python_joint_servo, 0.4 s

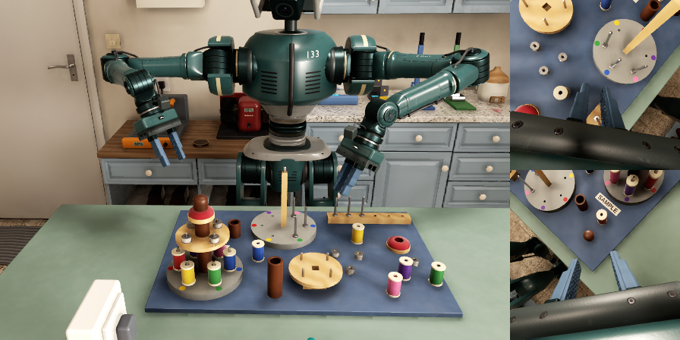R joints 117 91 -114 124 -77 67 -24, 382 -313 190, 27 39 -88, 82 -57 0, 45. L joints 102 52 -113 119 -94 45 8, 442 117 136, 25 -43 -87, -87 -50 0, 18. Torso joints 465. Base. Camera 1435 -66 643, -91 -3 -42, -3 100 -1
right.servo_j([2.034, 1.596, -1.981, 2.162, -1.348, 1.167, -0.427])
right.gripper.move(0.045)
left.servo_j([1.781, 0.911, -1.970, 2.079, -1.638, 0.785, 0.133])
left.gripper.move(0.018)
torso.move(0.465)
base.move(0.000, 0.000, 0.000)

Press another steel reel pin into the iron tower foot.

right.servo_j([2.026, 1.597, -1.990, 2.163, -1.357, 1.154, -0.430])
left.servo_j([1.761, 1.243, -2.024, 2.238, -1.659, 0.798, -0.067])
torso.move(0.469)
